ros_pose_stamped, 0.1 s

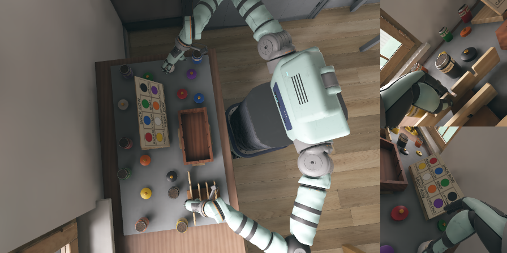R 496 -302 168, 0 0 -100, 94 34 0, 81, tips 13 -10 103, 18 89 104, 3 90 105. L 584 277 54, 0 0 -100, -99 15 0, 1, tips 13 -32 104, 17 -46 106, 3 -46 105. Base. Camera 541 98 1105, -4 -14 -99, -96 27 0
right_pose: {position: {x: 0.4959, y: -0.3019, z: 0.1675}, orientation: {x: 0.575, y: 0.818, z: -0.001, w: 0.002}}
right_gripper: {position: 0.0806}
right_thumb: {thumb_x: 0.0126, thumb_y: -0.0103, thumb_z: 0.1033}
right_index: {index_x: 0.0178, index_y: 0.0890, index_z: 0.1043}
right_middle: {middle_x: 0.0034, middle_y: 0.0896, middle_z: 0.1053}
left_pose: {position: {x: 0.5844, y: 0.2769, z: 0.0542}, orientation: {x: -0.652, y: 0.758, z: 0.002, w: 0.002}}
left_gripper: {position: 0.0012}
left_thumb: {thumb_x: 0.0127, thumb_y: -0.0322, thumb_z: 0.1041}
left_index: {index_x: 0.0174, index_y: -0.0457, index_z: 0.1055}
left_middle: {middle_x: 0.0033, middle_y: -0.0463, middle_z: 0.1049}
base: {forward: 0.0000, left: 0.0000, turn_left: 0.000}

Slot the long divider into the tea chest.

right_pose: {position: {x: 0.4958, y: -0.3020, z: 0.1675}, orientation: {x: 0.575, y: 0.818, z: -0.001, w: 0.002}}
left_pose: {position: {x: 0.5817, y: 0.2688, z: 0.0832}, orientation: {x: -0.652, y: 0.758, z: 0.001, w: 0.002}}
left_gripper: {position: 0.0000}
left_thumb: {thumb_x: 0.0137, thumb_y: -0.0451, thumb_z: 0.0991}
left_index: {index_x: 0.0165, index_y: -0.0362, index_z: 0.1015}
left_middle: {middle_x: 0.0034, middle_y: -0.0424, middle_z: 0.1032}
base: {forward: 0.0002, left: 0.0001, turn_left: 0.000}
